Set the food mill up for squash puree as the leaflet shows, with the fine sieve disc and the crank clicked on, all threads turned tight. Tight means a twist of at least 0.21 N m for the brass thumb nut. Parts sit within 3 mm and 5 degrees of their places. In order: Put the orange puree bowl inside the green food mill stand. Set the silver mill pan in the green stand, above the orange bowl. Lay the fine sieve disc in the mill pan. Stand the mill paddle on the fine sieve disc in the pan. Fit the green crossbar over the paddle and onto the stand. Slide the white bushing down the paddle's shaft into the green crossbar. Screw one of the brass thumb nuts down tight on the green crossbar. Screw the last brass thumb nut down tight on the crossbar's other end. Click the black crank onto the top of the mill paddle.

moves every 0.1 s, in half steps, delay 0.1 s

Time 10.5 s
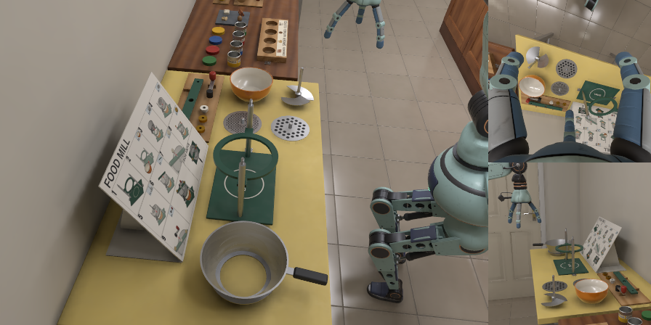C546 R583635513500600500468500405142t500418647i571541647m429541647e665597499

hold
B503500504
B512501513
B523503526
B535505539
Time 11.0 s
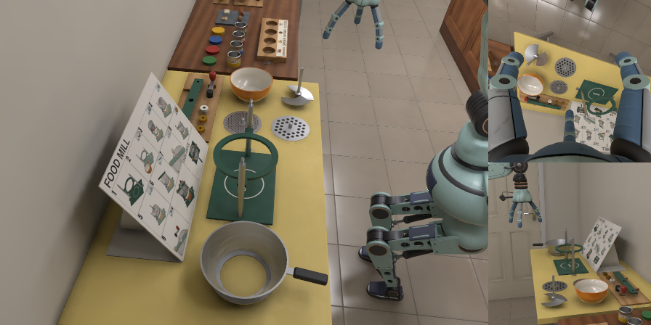C546 R578635509500600500471500404142t500418647i571541647m429541647e660597499

B545506550
B553508559
B558509565
B562510570
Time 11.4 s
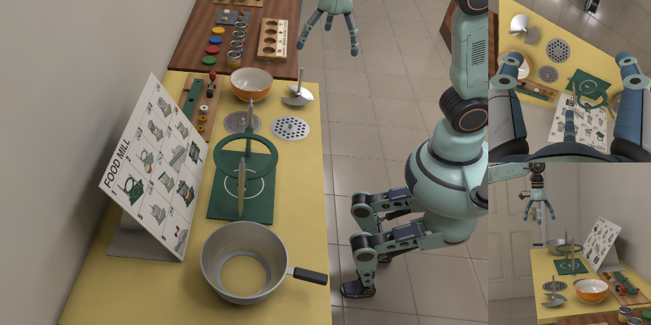C546 R554635494500600500488500401142t500418647i571541647m429541647e638597498

B564511571
B563511570
B560510568
B555509563
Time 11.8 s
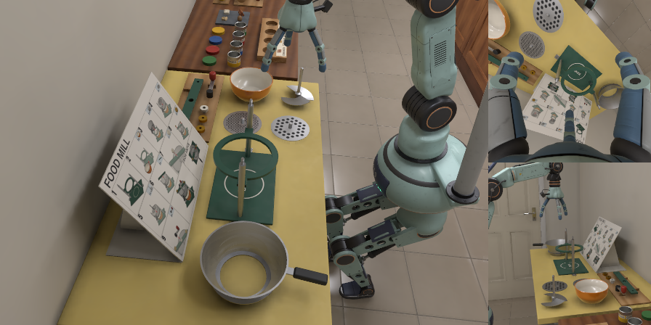C546 R529635468500600500510500400142t500418647i571541647m429541647e610597490

B549507555
B540505545
B530504534
B519503522
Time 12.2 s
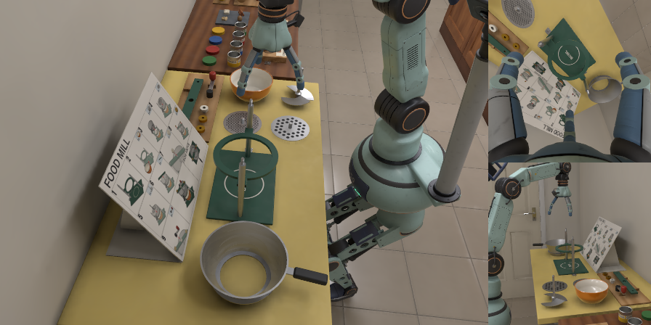C546 R516635449501600500524500403142t500418647i571541647m429541647e593597482

hold
hold
hold
hold
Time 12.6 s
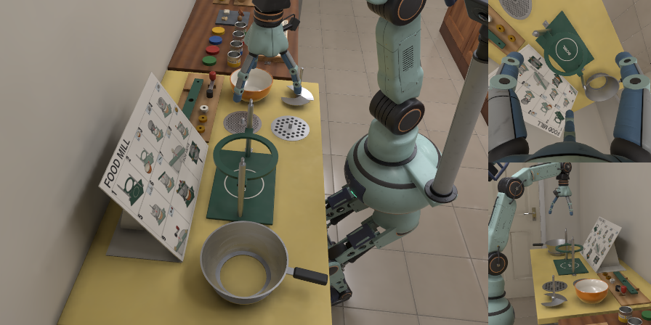C546 R516635447500600500525500403142t500418647i571541647m429541647e592597481

hold
hold
hold
R498512520502498500500t500505500i495497500m505497500
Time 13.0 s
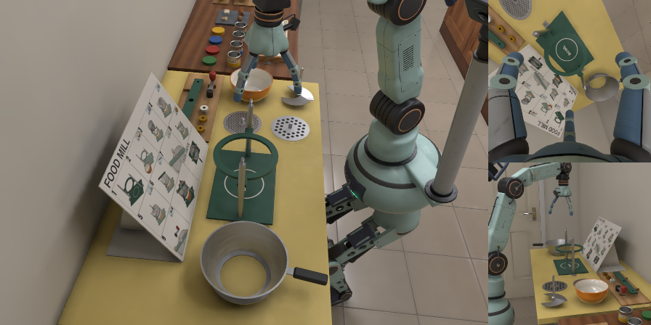C546 R516635447500600500525500403142t500418647i571541647m429541647e592597481

R493526544504496498500t500512500i490494500m510494500
R490540571506490499500t500511500i490494500m510494500
R488552593510484497500t500509499i491495499m509495499
R487558603515482496500t500506500i491495500m509495500
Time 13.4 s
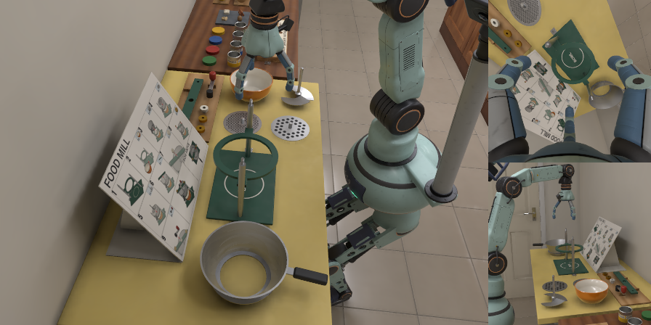C546 R514643461502600504532503405121t500431647i559534647m441534647e595595484

R486562607517482496500t500505500i490495500m510495500
R489562605517480496500t500506500i490494500m510494500
R492564608517480494500t500507500i490494500m510494500
R492564606517482494500t500508500i490494500m510494500
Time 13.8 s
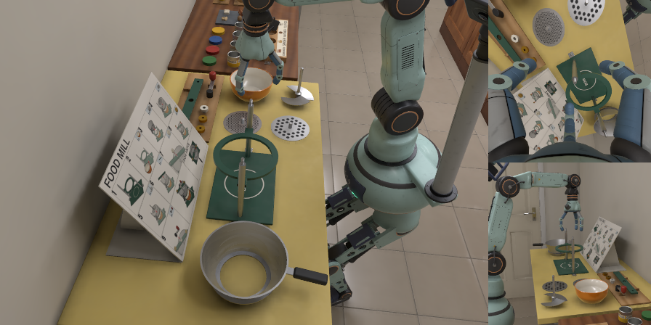C546 R512657485505599516546512412098t500439647i547527647m453527647e596595486

R493566604517480494500t500508500i490494500m510494500
R495566604517480492500t500508500i490494500m510494500
R495568604517480492500t500509500i490494500m510494500
R497570604517480492500t500509500i489494500m511494500
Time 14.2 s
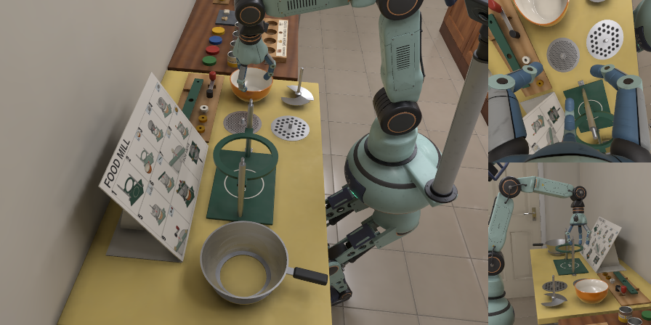C546 R511672509508596527559518422073t500449647i536520647m464520647e592596488

R497570602517482492500t500511500i489494500m511494500
R497570600515482490500t500512500i489494500m511494500
R496568594513482491500t500512500i495497500m505497500
R498556576511488495500t500512500i495497500m505497500
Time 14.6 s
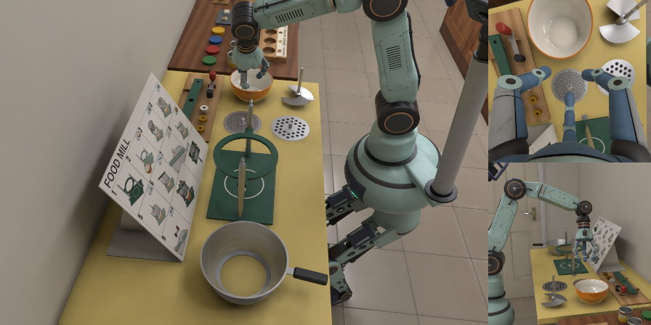C546 R511687531510592538571520432045t500463647i524514647m476514647e585599491

R500540556506494497500t500513500
R499522530t500505498i491495497m509495497
Rt500520491i473484484m527484484
Rt500508497i491495496m509495496
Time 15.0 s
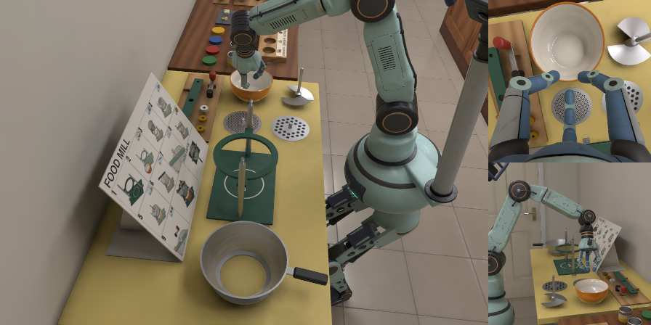C546 R511693539511591540573521435018t500477644i512507643m488507643e582600493

R500498500t500518493i483490489m517490489
R500502500t500492505i514509507m486509507
R498516502
R496534504502500500500
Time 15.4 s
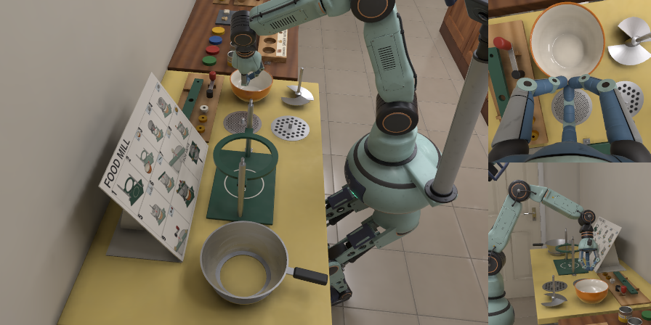C546 R511694539510591541573521435018t500480645i514508644m486508644e581600493

R495554506
R497564506
R499556506
R499540506
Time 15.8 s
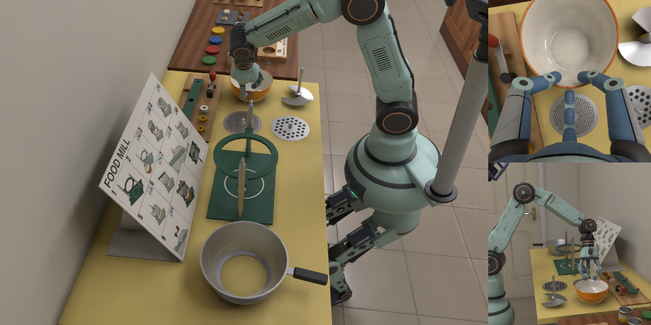C546 R510706540511590541573521435030t500476646i520511646m480511646e575603494

R502520504
hold
hold
R500500500500498500500
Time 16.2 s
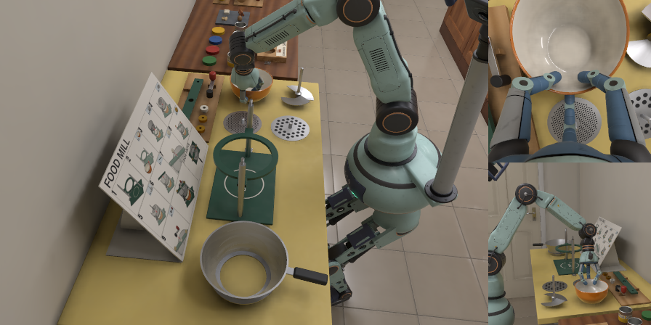C546 R511709541510590541573521435031t500476646i520511646m480511646e574604495

hold
Rt500505500i497498500m503498500
hold
Rt500505500i496498500m504498500
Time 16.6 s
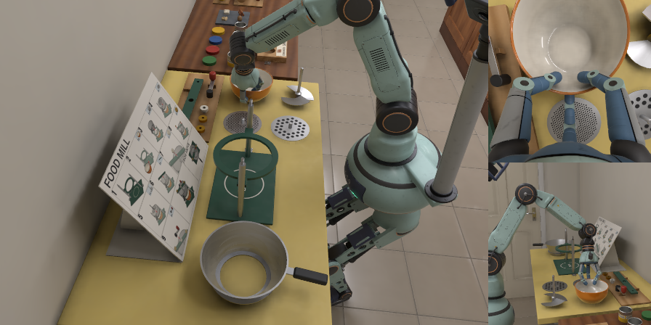C546 R511709541510590541573521436025t500480646i518510646m482510646e574604495

Rt500505500i496498500m504498500
Rt500504500i496498500m504498500
Rt500505500i496498500m504498500
Rt500505500i496498500m504498500
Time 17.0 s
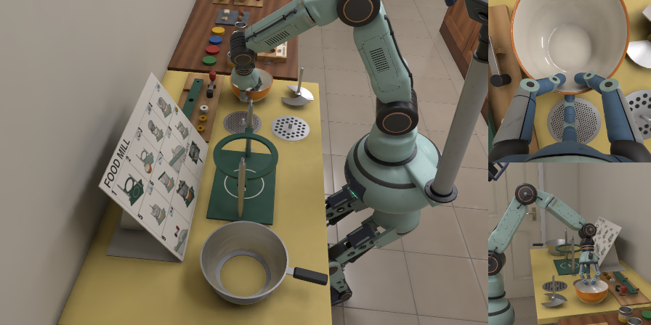C546 R511709541510590541573521436016t500485646i514508646m485508647e574604495

Rt500505500i496498500m499500500
Rt500505500i496498500
Rt500505500i496498500
Rt500505500i496498500
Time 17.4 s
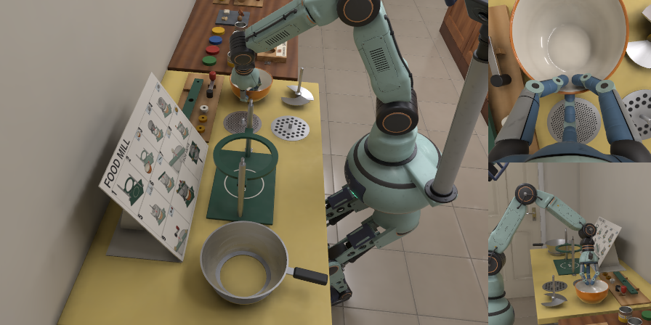C546 R511709541510590541573521435010t500491647i510506647m485509647e574604495

Rt500505500i496497500
Ri496497500
Rt500502499i499499500m501499500
Rt500510494i489493492m512493494
Rt500519488i479488483m522487486
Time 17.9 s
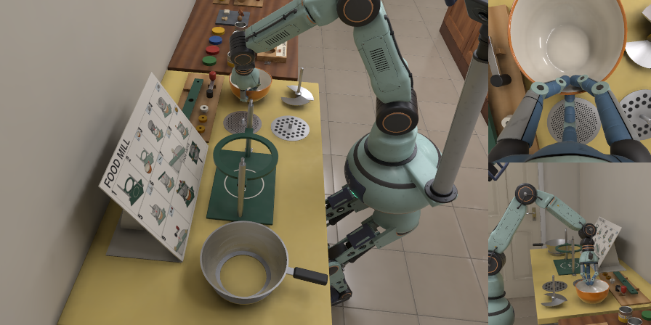C546 R511709541510590541573521435005t500494647i506504647m485509647e574604495

Rt500520486i477486480m525486483
Rt500516490i482488486m519488488
hold
hold
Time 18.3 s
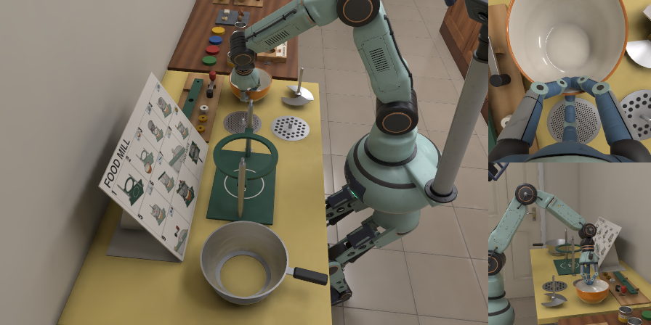C546 R511709541510591541573521435001t500496646i505505645m487508646e574604495

hold
hold
R500496500
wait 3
R500484498
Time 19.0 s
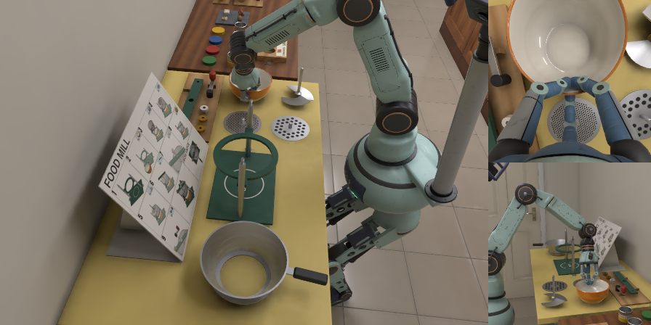C546 R511709541510591541573521435001t500496646i505505645m487508646e575604495

R500472498
R502466500
R502466500
R500476500t500517489i479487484m520487486
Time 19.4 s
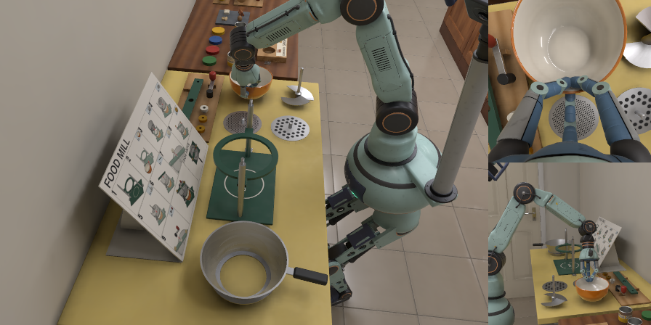C546 R511703541510591541573521435001t500496646i505504646m488508645e578602494

Rt500519488i477485481m523485484
Rt500521486i475484478m525484481
hold
hold
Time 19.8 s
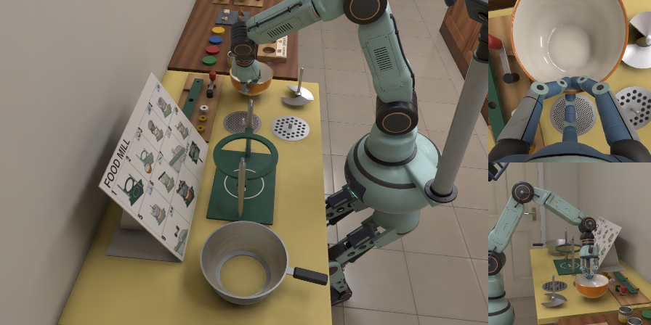C546 R511701541510591541573521435000t500496646i505504646m488508645e578602494

hold
R500500498
hold
R500500500
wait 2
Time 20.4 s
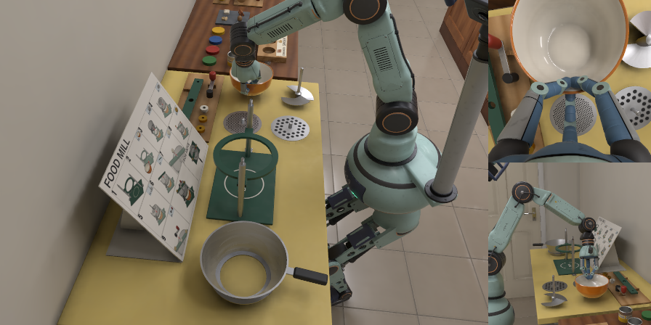C546 R511702541510591541573521435000t500496646i505504646m488508645e578602494

hold
R506494481502500500500
R515490457502498500500
R524486428502490500500
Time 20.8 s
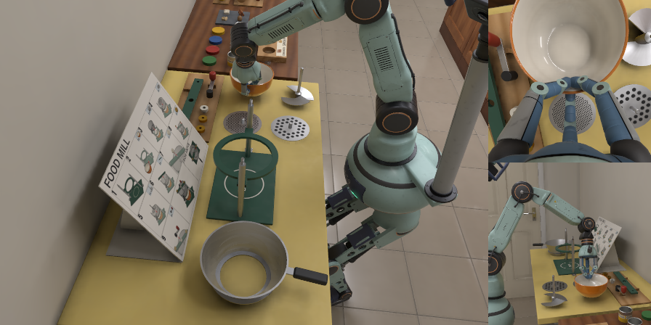C546 R512701536509591541574521436000t500496646i505504646m489508645e580601492

R532484409502484500500
R541486400502482500500
R546488396500478500500
R551490397500478498500
